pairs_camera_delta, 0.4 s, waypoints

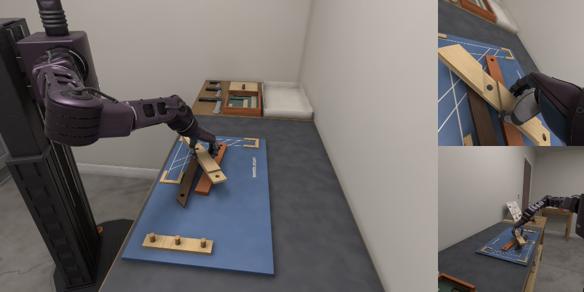R -50 27 847, -2 86 51, 88 -22 41, 34, tips 14 15 104, 17 62 105, 3 62 105, -11 61 102, -23 56 92. Base. Camera 1406, 1 -85 -52

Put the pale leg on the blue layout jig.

position x=-52 y=-22 z=+31 rotation rx=-0.5 ry=-28.4 rz=-15.4 grip=-15 thumb thumb_x=+0 thumb_y=+27 thumb_z=-8 index index_x=+0 index_y=-16 index_z=-4 middle middle_x=+0 middle_y=-9 middle_z=-2 ring ring_x=+0 ring_y=-3 ring_z=+0 little little_x=+0 little_y=+0 little_z=+0 | base forward=+0 left=+0 turn_left=+0.0
